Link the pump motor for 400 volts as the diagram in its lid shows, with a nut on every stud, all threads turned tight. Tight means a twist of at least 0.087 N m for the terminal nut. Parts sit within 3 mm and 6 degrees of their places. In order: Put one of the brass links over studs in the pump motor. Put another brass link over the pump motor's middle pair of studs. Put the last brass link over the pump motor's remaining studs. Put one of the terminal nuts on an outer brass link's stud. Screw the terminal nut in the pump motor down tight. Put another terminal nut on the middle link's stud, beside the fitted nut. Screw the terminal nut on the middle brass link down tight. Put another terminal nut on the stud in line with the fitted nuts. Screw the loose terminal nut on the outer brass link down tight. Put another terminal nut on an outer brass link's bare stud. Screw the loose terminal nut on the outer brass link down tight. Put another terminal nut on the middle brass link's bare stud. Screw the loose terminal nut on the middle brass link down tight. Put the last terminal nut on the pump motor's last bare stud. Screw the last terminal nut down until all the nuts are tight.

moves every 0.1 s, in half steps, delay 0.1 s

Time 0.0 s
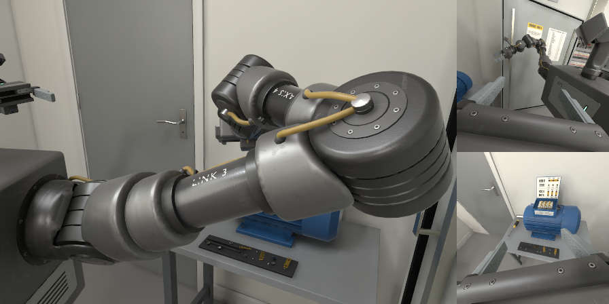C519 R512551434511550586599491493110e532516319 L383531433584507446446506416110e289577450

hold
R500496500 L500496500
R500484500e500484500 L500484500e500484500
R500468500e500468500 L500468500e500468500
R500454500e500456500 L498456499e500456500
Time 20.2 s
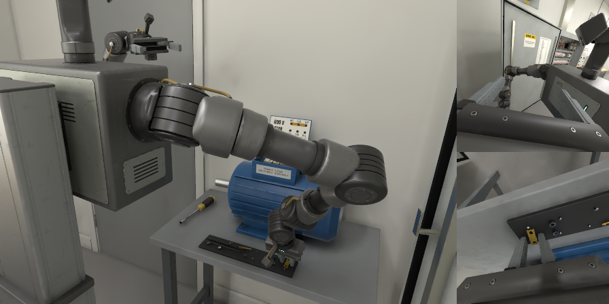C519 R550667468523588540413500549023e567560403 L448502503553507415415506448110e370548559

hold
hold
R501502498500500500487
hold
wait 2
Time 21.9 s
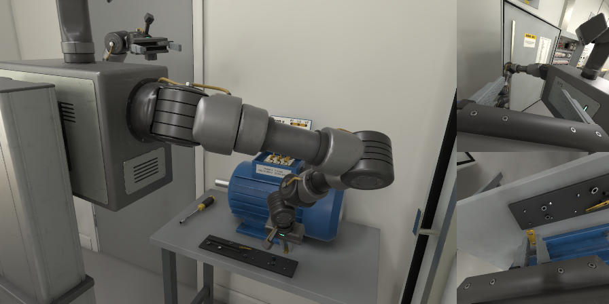C519 R549648469522591535413503549013e570548405 L448502503553507415415506448110e370548559

R490392522482498499500
R490392528484498498500
R490390537490498499500
R491394541494496498500
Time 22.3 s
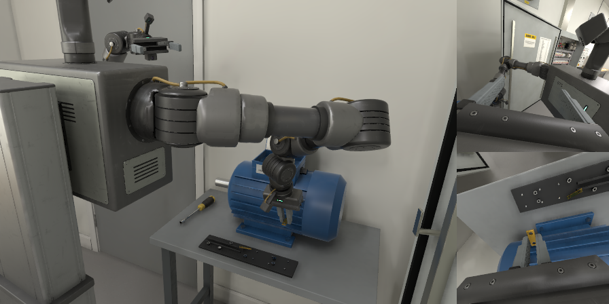C519 R547625475522594526412508547013e570533417 L448502503553507415415506448110e370548559

R490394545496494499500e490426545
R489396549498492499500e488426536
R491400558500494500500e482418539
R493408564502494501500e476414537
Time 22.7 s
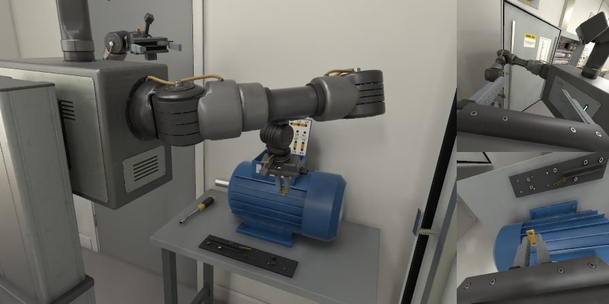C519 R545604485521594526410509543013e568517425 L448502503553507415415506448110e370548559

R496416578
R500432587501496502500
R503452600501500504500
R509474608
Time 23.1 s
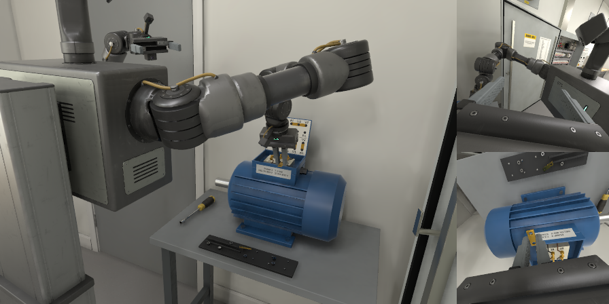C519 R545589506519595527409506541013e562506435 L448502503553507415415506448110e370548559

R512492611501504502500
R513504609503504503500e462506575
R513512592501504502500
R512514571501502502500
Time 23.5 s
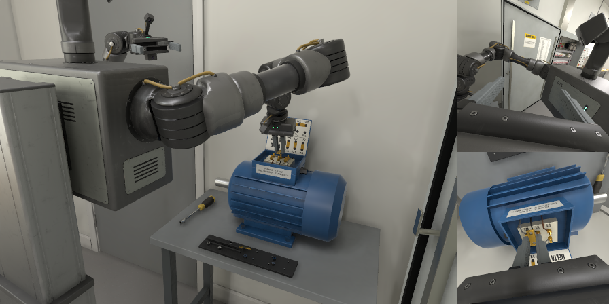C519 R547589527517595527410504543013e554507451 L448502503553507415415506448110e370548559

R509518544e483526535
R509518521500500500500e493524517
R505512505
R502504501
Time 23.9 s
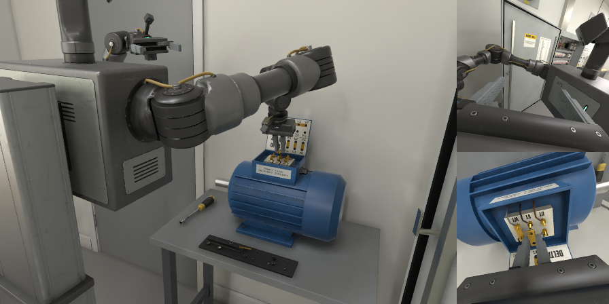C519 R549592531517595527410504543013e551511456 L448502503553507415415506448110e370548559

hold
hold
R500510500
R501518498
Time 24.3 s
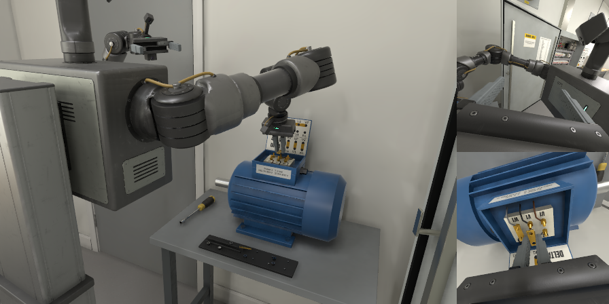C519 R549593531517595527410504543013e551512456 L447502503553507415415506448110e370548559

R501520498
R501518498
R500514500
R500512500
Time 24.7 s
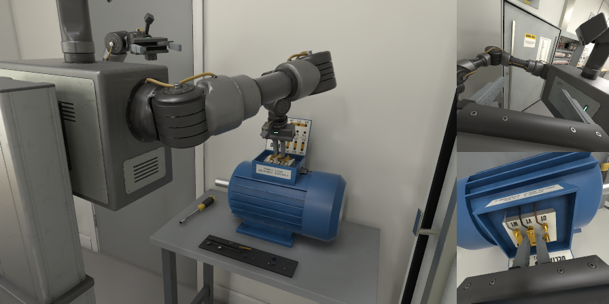C519 R549597531517595527410504543013e552514456 L448502503553507415415506448110e370548559

R498508499
R500506500
hold
R500502500
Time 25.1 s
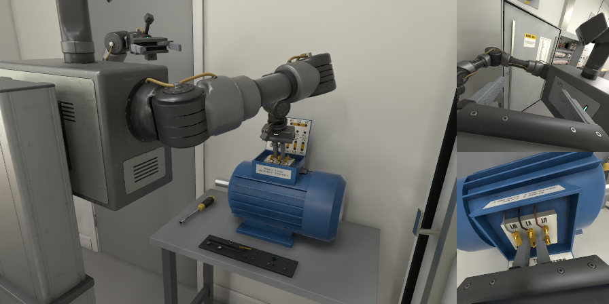C519 R549598531517595527410504543013e552515456 L447502503553507415415506448110e370548559

hold
hold
R498502499500500500510
R498502499500500500505
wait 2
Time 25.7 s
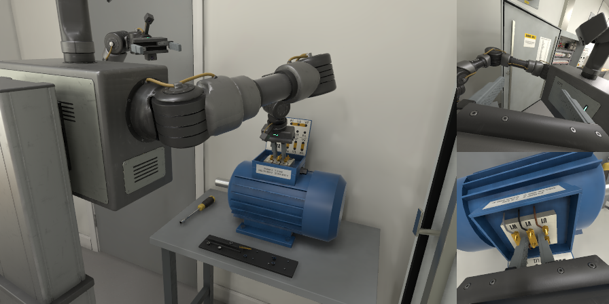C519 R548598531517595527410504543018e552515456 L448502503553507415415506448110e370548559

hold
hold
R501488498
R499470498
R489458480500496500500
